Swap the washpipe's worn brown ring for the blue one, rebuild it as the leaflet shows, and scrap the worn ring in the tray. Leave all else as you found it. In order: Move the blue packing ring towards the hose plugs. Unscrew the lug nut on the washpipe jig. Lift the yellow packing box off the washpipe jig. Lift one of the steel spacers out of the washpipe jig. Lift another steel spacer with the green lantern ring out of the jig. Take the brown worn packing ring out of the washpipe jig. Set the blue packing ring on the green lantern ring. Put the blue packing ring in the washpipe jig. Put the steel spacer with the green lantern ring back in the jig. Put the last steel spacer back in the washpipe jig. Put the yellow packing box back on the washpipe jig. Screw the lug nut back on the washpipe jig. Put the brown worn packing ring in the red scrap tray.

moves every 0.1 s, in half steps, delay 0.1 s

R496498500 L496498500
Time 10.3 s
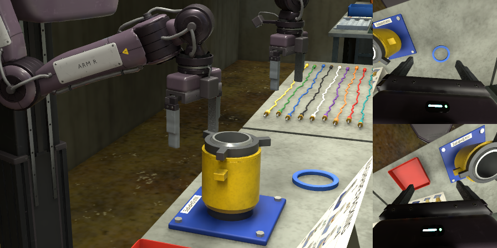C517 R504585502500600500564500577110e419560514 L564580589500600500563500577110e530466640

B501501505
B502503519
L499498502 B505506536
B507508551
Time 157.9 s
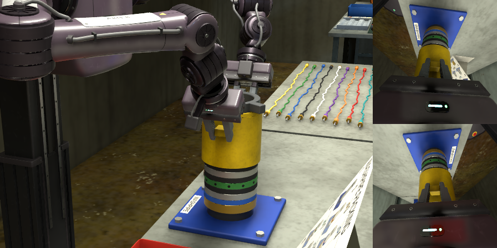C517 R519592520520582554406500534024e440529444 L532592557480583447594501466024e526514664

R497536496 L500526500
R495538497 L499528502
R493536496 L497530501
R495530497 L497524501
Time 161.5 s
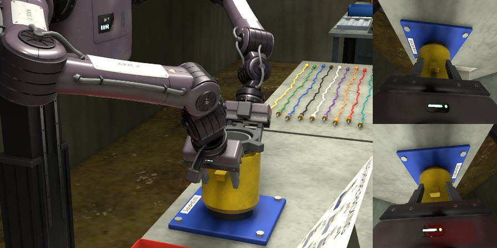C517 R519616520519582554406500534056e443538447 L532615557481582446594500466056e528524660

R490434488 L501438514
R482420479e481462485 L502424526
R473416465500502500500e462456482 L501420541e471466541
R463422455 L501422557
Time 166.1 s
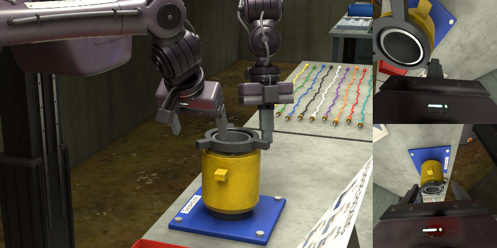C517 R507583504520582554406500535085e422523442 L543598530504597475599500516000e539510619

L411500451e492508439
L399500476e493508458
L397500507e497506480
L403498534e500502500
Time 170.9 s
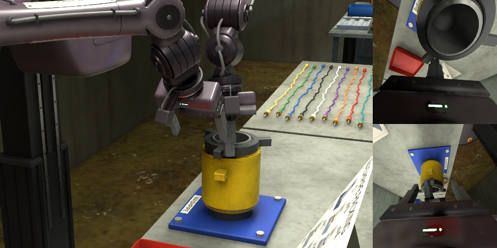C517 R507583504520582554406500535085e422523442 L520600519504597475599500516000e537514605

L438500583e507498542
L464502598
L491502606
L520498603
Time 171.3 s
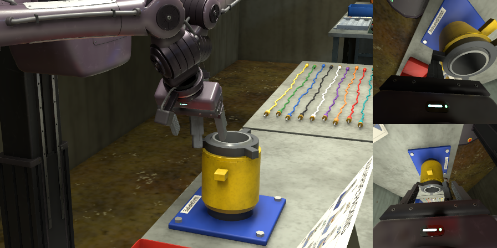C517 R507583504520582554406500535085e423523442 L506601536505597475599500516000e539515615

L549500591
L567500574e481492608
L566500546
L555500525
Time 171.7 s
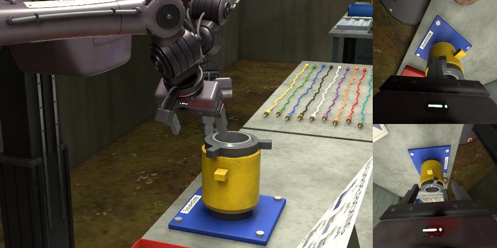C517 R507583504520582554406500535085e423523442 L515601555504597474599500516000e537515639

L545500510
L536498501
L530498498
L529498497
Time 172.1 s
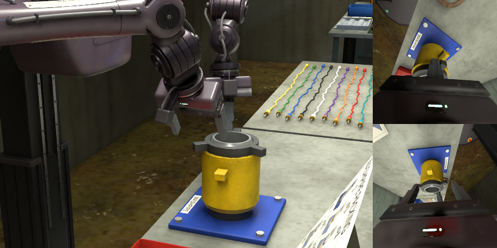C517 R507583504520582554406500535085e422523442 L526601558504597475599500516000e535514646

L530498495
L532498494
L535498494
L538500493
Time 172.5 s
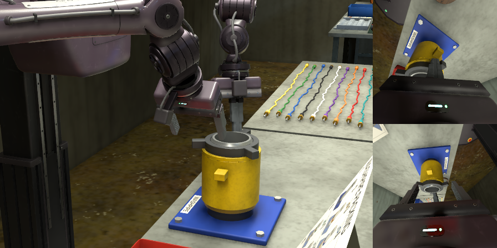C517 R506583504520582554406500535085e423523442 L530601557503597475599501515000e535515645

L532500494
hold
hold
hold
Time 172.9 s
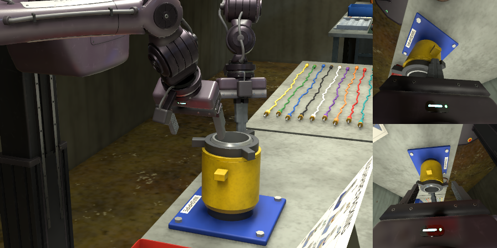C517 R506583504520582554406500535085e423523442 L532601556501597475599502514000e536515644

R505504521497498501460 L512498504e499492502
R506506544495496502460 L500496509e497492510
R506508569493496501460 L493494512e497494510
R503510588492494503500 L487486516
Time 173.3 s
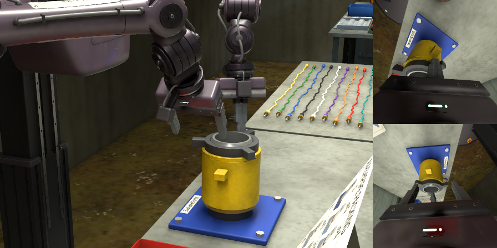C517 R507584508519583553406500534085e427524442 L532601556502597475599502515000e535514645

R501510600490492502460 L486466513
R499512604490492502466 L490450515
R502512603490494502500 L499438520498500499500
R505512602490492502500 L507436529498500499540
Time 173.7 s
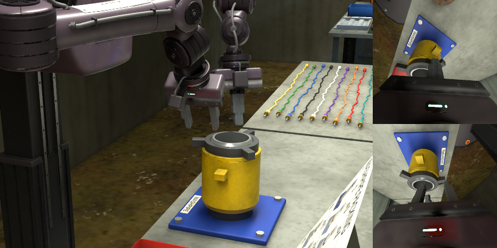C517 R509587529515587548404501529045e445526445 L531594559504597475599500516000e534511648

R506512600489492503500 L519452546496502500540
R506514600489494503500e608500570 L528472562493504501540
R505512602488492501500 L538482579489506499540
R504512604490492502500 L543486590488506498538
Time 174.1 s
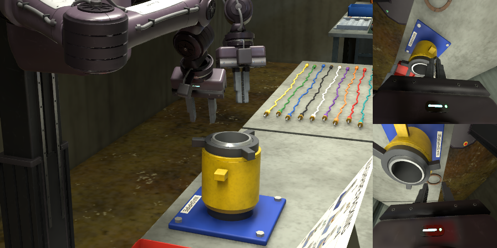C517 R510590551510590541403500523034e469528458 L535584568504596471599500515012e527509661

R502512603490492502500e584482594 L544486593488506498500
R504512599490492502500e576466604 L544488593488506501500
R506510596490492502500e565472609 L544488591488506501500
R505512593490492502500 L545488590488506498500
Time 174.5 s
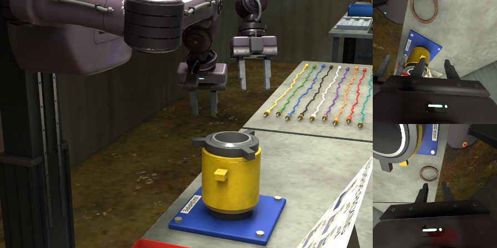C517 R512593574507594534401501517034e488524479 L545581589503592462600501510050e510514681

R502520587493494501500 L544486591488506498500
R502530578493494501500 L544486591489506499500
R501544562493494501500 L544488591489506499500
R500556547 L544488589488506498500
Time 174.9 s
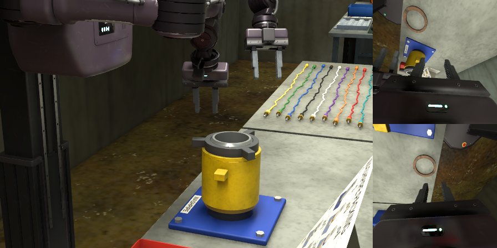C517 R514598594503596528401500512034e497524502 L556579609502588453600501505050e497518689

R498572529498498499500 L543488586488506498500
R499584515 L538488579489506499500
R497588505 L528490558494504499500
R498584499 L517492536496502498500
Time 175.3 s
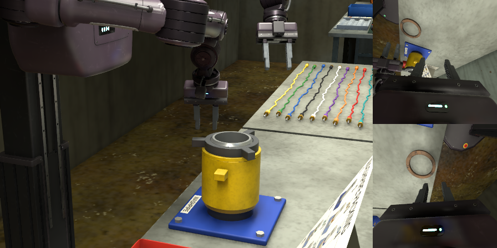C517 R514614601502597525400500510034e497531513 L565576629500583444600500500050e494518690

R497564496 L507494517498502499500
R496540498
R496518500500500500500
hold
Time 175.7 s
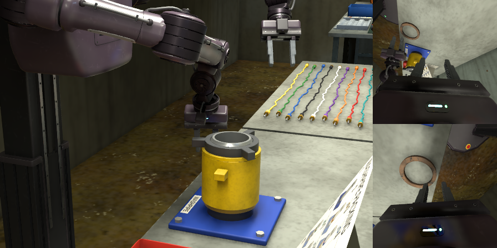C517 R514628602503597526400500510034e495538515 L568576634499582443600500499050e495518690

hold
hold
hold
R497498496 L496498495
hold
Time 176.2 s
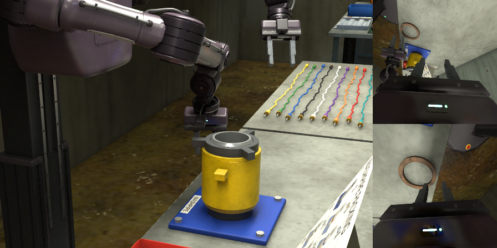C517 R514629602502597525400500510034e495539515 L568576634499582443600500499050e495518690

hold
hold
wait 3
R496514498
R496528498
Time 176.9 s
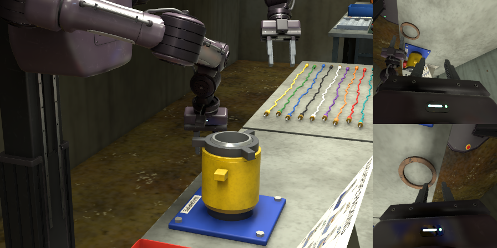C517 R514629601502597525400500510034e495539515 L568576634499582443600500499050e495518690

R498536499
R498536499
R497534501
R498532499
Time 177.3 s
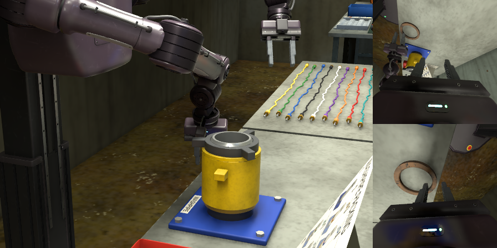C517 R514637601502597525400500510034e494542516 L568576634499582443600500499050e495518690

R496528498501500498500e489528503
R496520498e488530501
R497510496
R498502499
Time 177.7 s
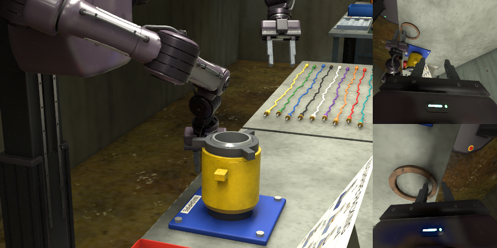C517 R514643601503597526400500510034e492548517 L568576634499582443600500499050e495518690

hold
hold
R496498498500500500466
hold
hold
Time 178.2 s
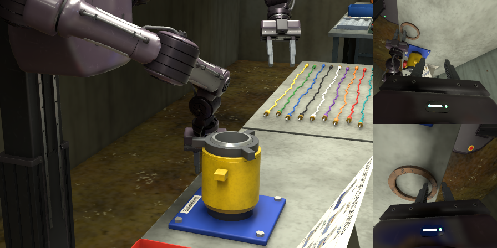C517 R514643601503597526400500510034e492548517 L568576634499582443600500499050e495518690

hold
hold
hold
hold
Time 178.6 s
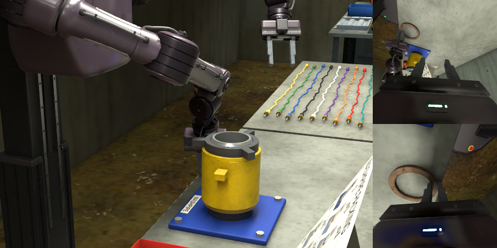C517 R514643601503597526400500510013e492548517 L568576634499582443600500499050e495518690

hold
R498478499
R498454499
R498428499 L496498498
R496408498
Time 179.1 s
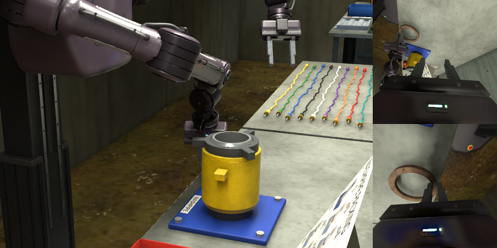C517 R514637601503597526400500510013e493546516 L568576634499582443600500499050e495518690

R496396498
R496394498e514448494 L496498498
R498392499e514444496
R497396496e512436495
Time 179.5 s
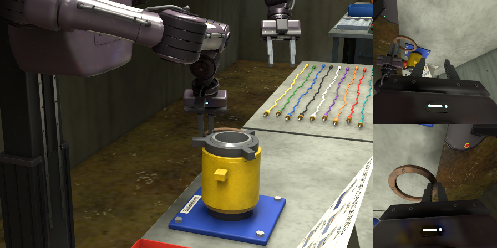C517 R514614601503597526400501510013e496537512 L568576634499582443600500499050e495518690

R494406486499502502500e509424487
R492420473500504500500e507418479
R487438457500508500500e498426461
R482454441502510501500e491444445
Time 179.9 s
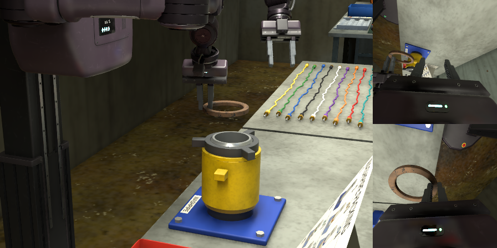C517 R513595597504597526401500512013e498521509 L568576634499582443600500499050e495518690

R476474422502514501500e482450432
R474490407500516500500e475468419
R471498401499516502500e469494413
R471500396499518502500e461504411
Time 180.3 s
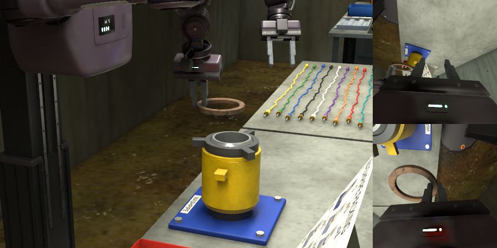C517 R508590579506596526403500523013e494510492 L568576634499582443600500499050e495518690

R471502396500518500500e450504406
R471502396500518500500
R471502396500518500500
R471504396498518499500
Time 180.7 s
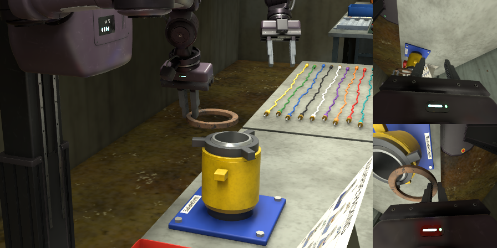C517 R502591557509596525407499537013e482511471 L568576634499582443600500499050e495518690

R471504396498518499500
R471502396499518502500e403500426
R471502396499518502500e396502436
R471502396500518500500e383506443
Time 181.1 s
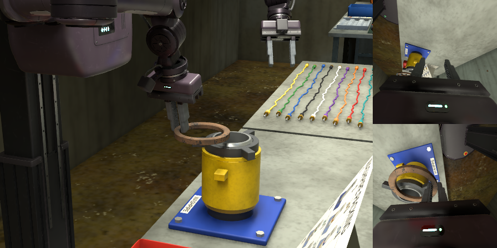C517 R497592534512597523413499549013e462512453 L568576634499582443600500499050e495518690

R471502396500518500500e378508453
R469502396498518499500e378510470
R469502396498518499500e378512483
R471502396500518500500e378512492
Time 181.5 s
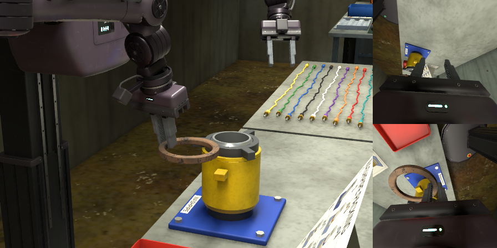C517 R490592511516597521420500561013e435514442 L568576634499582443600500499050e495518690

R471502396500518500500
R473502397498518499500
R474504400499518502500
R476504408499516502500
